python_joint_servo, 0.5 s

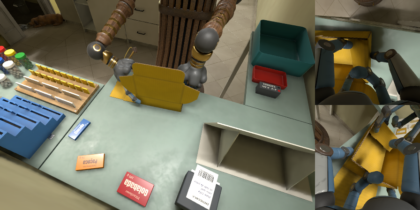R joints 3 4 6 70 55 -88 -16, 536 -75 843, 0 83 -56, 100 -2 -3, 151, tips 0 -63 175, 90 0 179, -4 107 176, 26 0 113. L joints -21 -1 10 95 7 -89 -32, 545 123 858, 7 -13 -99, -73 67 -14, 65, tips 0 22 179, 68 0 177, 0 -62 179, 26 0 113. Torso joints 621. Base. Camera 1060 137 1463, -55 -16 -82, -28 96 1
right.servo_j([0.046, 0.073, 0.113, 1.222, 0.953, -1.543, -0.279])
right.gripper.move(0.151)
right.move_thumb(0.000, -0.063, 0.175)
right.move_index(0.090, 0.000, 0.179)
right.move_middle(-0.004, 0.107, 0.176)
right.move_ring(0.026, 0.000, 0.113)
left.servo_j([-0.364, -0.012, 0.182, 1.653, 0.121, -1.548, -0.557])
left.gripper.move(0.065)
left.move_thumb(0.000, 0.022, 0.179)
left.move_index(0.068, 0.000, 0.177)
left.move_middle(0.000, -0.062, 0.179)
left.move_ring(0.026, 0.000, 0.113)
torso.move(0.621)
base.move(0.000, 0.000, 0.000)

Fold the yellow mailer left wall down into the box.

right.servo_j([0.046, 0.070, 0.113, 1.226, 0.954, -1.539, -0.274])
right.gripper.move(0.132)
right.move_thumb(0.000, -0.055, 0.174)
right.move_index(0.089, 0.000, 0.179)
right.move_middle(-0.003, 0.097, 0.180)
right.move_ring(0.025, 0.000, 0.113)
left.servo_j([-0.475, 0.092, 0.058, 1.494, -0.308, -1.654, -0.335])
left.gripper.move(0.064)
left.move_thumb(0.000, 0.023, 0.179)
left.move_index(0.063, -0.007, 0.181)
left.move_ring(0.025, 0.000, 0.113)
